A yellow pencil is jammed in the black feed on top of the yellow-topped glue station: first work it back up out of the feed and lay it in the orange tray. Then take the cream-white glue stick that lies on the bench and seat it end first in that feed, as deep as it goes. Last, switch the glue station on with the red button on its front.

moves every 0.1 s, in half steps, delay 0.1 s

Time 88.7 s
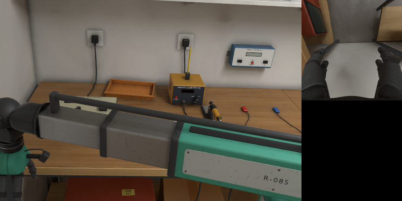C527 R420661417500600500505500400126t518426647i518574647m482574647r482426647e444600411

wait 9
R501500502t500501500i500499500m500499500r500501500
R504500507500508504500t500509500i500491500m500491500r500509500
R511500514502516511500t500512500i500488500m500488500r500512500
R520498525503526517500t500511500i500489500m500489500r500511500
R527496535505536523500t500507499i500490499m500490499r500510499
R533492550504548528500t500506500i500489500m500489500r500511500
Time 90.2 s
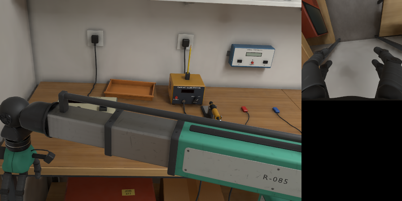C527 R422661422491600503489502401105t518439647i518561647m482561647r482439647e454600414

R539488563501556532500t500505500i500489500m500489500r500511500
R542486571498560532500t500506500i500488499m500488499r500512499
R541484573496562531500t500507500i500489495m500489495r500511495
R541482578493564530500t500508500i500488490m500488490r500512490
R544482581492564529500t500509499i500487485m500487485r500513485
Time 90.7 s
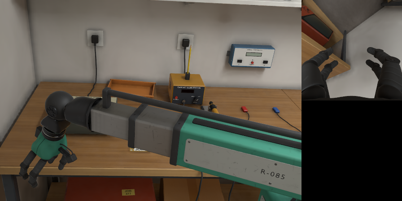C527 R432657440467593513439489422077t518449647i518542644m482542644r482458644e478600424

R545484583490562525500t500509496i500489489m500489489r500511489
R546484585487562525500t500509492i500490494m500490494r500510494
R549486587485564526500t500509488i500490498m500490498r500510498
R551486589484564524500t500511488i500494499m500494499r500506499
R553488589484562524500t500510492i500495500m500495500r500505500
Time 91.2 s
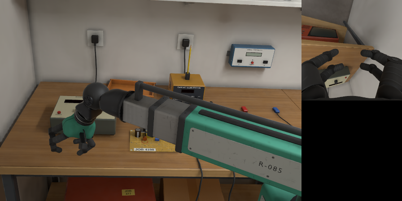C527 R445653464456586526411463472043t518465636i518524631m482524631r482476631e495600437

R556490590483562525500t500508496
R559490591482562523500t500508499
R563492593480562522500t500503499i500499499m500499499r500501499
R565494594480564522500t500503499i500495498m500495498r500505498
R569496591482564523500t500499500i500499499m500499499r500501499
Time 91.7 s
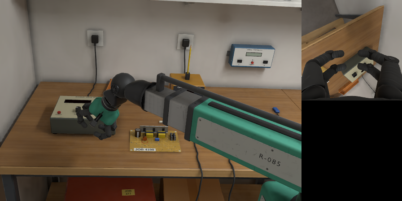C527 R462650490456582537423444532028t518477630i518521630m482521630r482479630e508600453

R573496591482562523500t500502500i500497499m500497499r500503499
R576498592480562524500t500502501i500502501m500502501r500497501
R579498590480562524500
R582498586483562525500
R588494584486562527500
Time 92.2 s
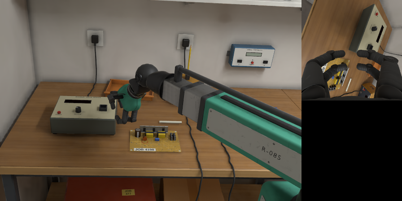C527 R483649516462581546471443577025t518479631i518520630m482520630r482479630e523600470

R590494583487562529500i500501500m500501500
R592492579489562531500
R594488578491562531500
R596484575494558532500
R598482573496556535500
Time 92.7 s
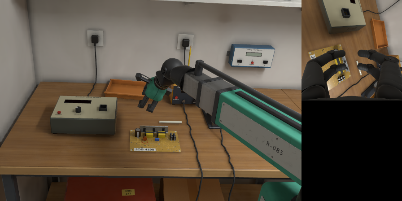C527 R508647539469576557535454581026t518479631i518521630m482521630r482479630e541600483

R598476571500554538500
R599470568504552537500
R597462565512548538500
R593454562517544539500
R584440559526536538500
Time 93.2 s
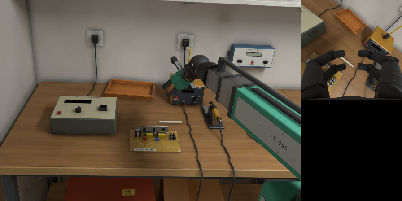C527 R536638558474563573582474551026t518479631i518521630m482521630r482479630e561600490

R574426558534530535500
R564416557541524531500
R555408558544518529500
R550406561545514526500
R546408563543512523500
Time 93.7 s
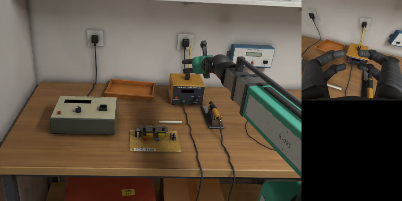C527 R555616575479527594597492524026t518479631i518521630m482521630r482479630e574600494

R535426560535508518500
R523444556525506513500
R512466546516504507500
R504482533509502504500
R500492519
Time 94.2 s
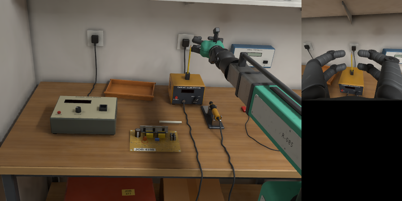C527 R562600590483501599599500517026t518479631i518521630m482521630r482479630e576600505

R499498510
hold
hold
hold
R500502500
R500512500e500512500
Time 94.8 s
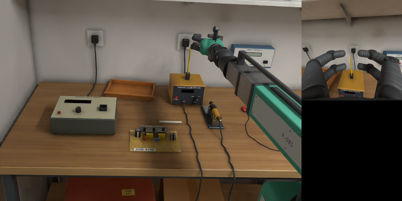C527 R562600592483500599599500517026t518479631i518521630m482521630r482479630e576600506

R500524500e500524500
R500538500e500534500
R500548500e500542500
R500556500e500544500
R500554500e500544500
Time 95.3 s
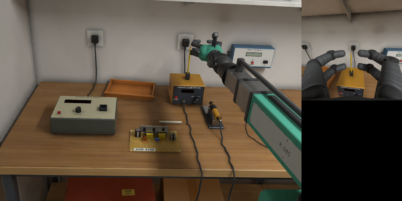C527 R562609592483501599599500517026t518479631i518521630m482521630r482479630e576610506

R500552500e500542500
R500548500e500542500
R500548500e500542500
R500550500e500544500
R500548500e500542500
